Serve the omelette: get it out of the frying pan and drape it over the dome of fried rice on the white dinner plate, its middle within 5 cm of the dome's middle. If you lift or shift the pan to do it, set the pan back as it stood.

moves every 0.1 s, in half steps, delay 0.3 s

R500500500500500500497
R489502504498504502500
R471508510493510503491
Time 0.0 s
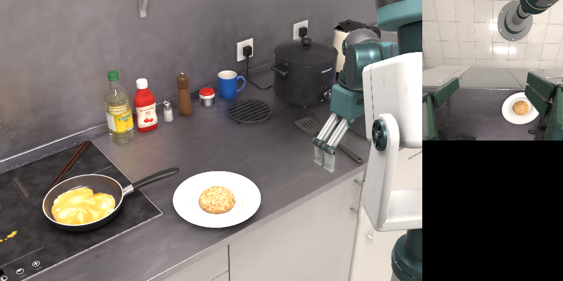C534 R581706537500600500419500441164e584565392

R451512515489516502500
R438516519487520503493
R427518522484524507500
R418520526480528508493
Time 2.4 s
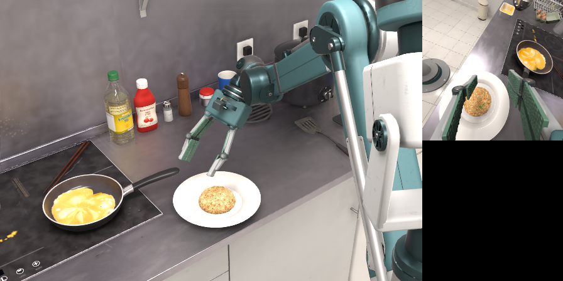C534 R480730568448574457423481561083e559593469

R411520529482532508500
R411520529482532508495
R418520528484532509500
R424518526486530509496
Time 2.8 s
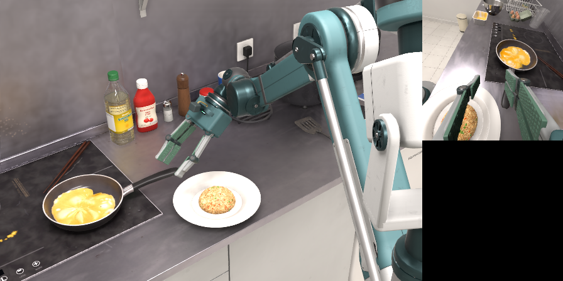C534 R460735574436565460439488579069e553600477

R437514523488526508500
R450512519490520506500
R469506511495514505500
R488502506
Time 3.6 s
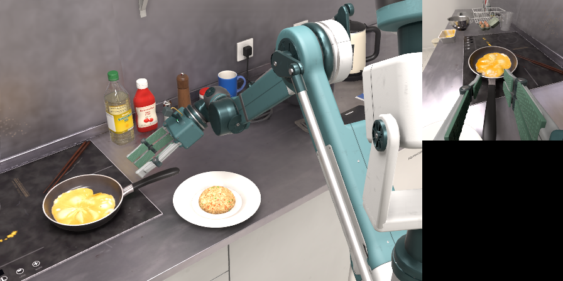C534 R436740581422554470465500594060e544610485

R492512498
R487524495500500500497
R478542489
R473552484500502500493
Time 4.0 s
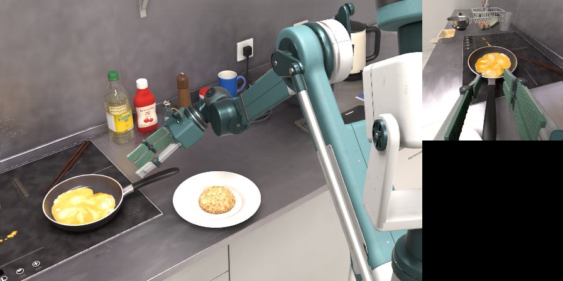C534 R436741581421554471465500594060e544610484

R471554485
R474550486500500498493
R479542491500500498500
R487530495
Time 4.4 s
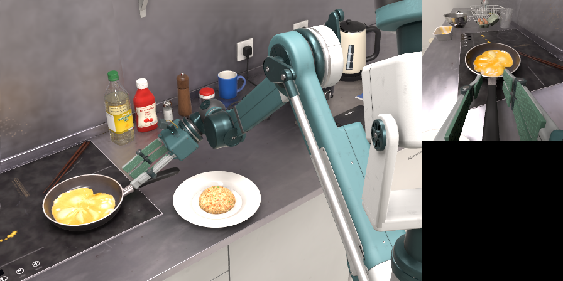C534 R431751578421554471466500594053e541614487

R494514499
hold
R500500500500500498460
R500500500500500500460
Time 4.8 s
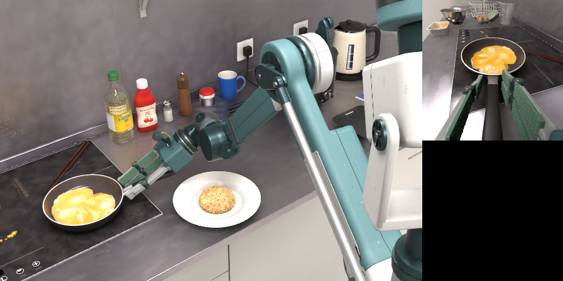C534 R427759576421554471466500594050e536619490

R500500500500500500462
R500500500
hold
hold
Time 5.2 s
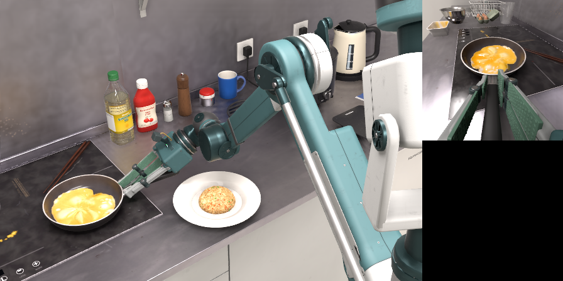C534 R427759576421554471466500594027e536619490

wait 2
R500480500500500502500
R500458500499500504500
R502430498499500506500
R499412496496500518500
R502420500494502519500
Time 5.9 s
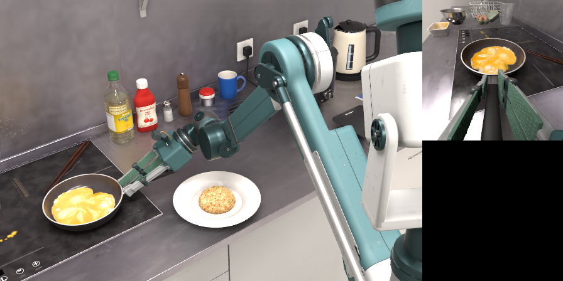C534 R427755577422556472466500594027e537616488

R502444502
R500470500496500507500
hold
R500498500497500512500
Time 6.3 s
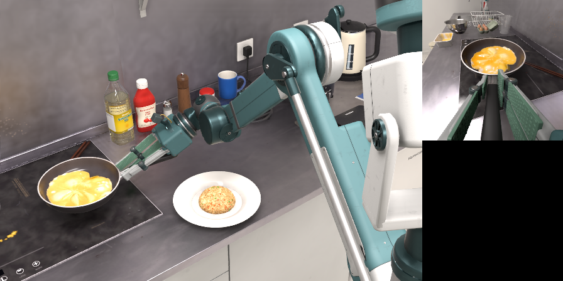C534 R427740577420552471466500594027e540609482

hold
R502496500498500508500
R500496500495500511500
hold
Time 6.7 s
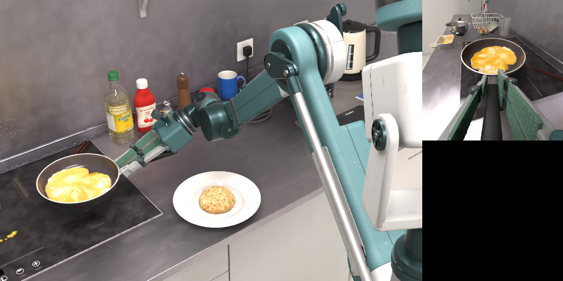C534 R427739576419551471466500594027e541609482

R502496500
R502494498498500508500
hold
R510496500
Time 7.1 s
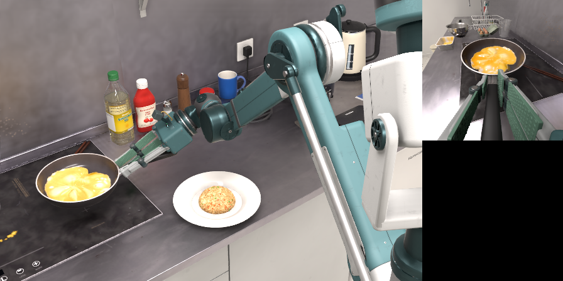C534 R427739576418549470466500594027e541610483

R528492504
R546490506497500505500
R562488506499500504500
R580486508500500502500
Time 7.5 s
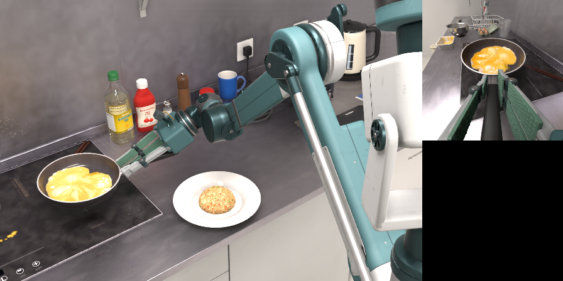C534 R430739577418549471466500594027e542609483

R596484512500500500500
R600484513500500500500
R602484511500500500500
R604484512500502500500
